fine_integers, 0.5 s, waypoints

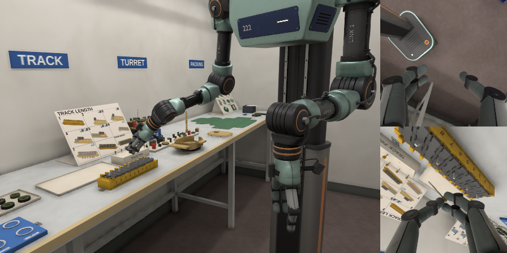R 402 -471 133, 42 -60 -68, 47 78 -41, 0, tips 0 -8 144, 12 9 147, -12 3 144. L 333 234 103, -4 1 -100, 65 76 -2, 62, tips 0 40 146, 12 -39 147, -12 -39 147. Base. Camera 861 568 441, -59 -78 -20, -80 61 -3
40229,-47123,13296,4540,24115,-7528,0,0,-758,14445,1151,870,14681,-1152,300,14422,33338,23444,10259,-10736,-29096,138,6153,0,3989,14578,1152,-3892,14686,-1151,-3856,14691,0,0,0

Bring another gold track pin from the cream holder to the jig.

44008,-38548,11975,-6186,24420,-9306,0,0,-137,14127,1152,45,14366,-1152,159,14358,33353,23482,10242,-10738,-29099,158,6126,0,3985,14584,1152,-3808,14681,-1152,-3847,14698,-3,-9,0
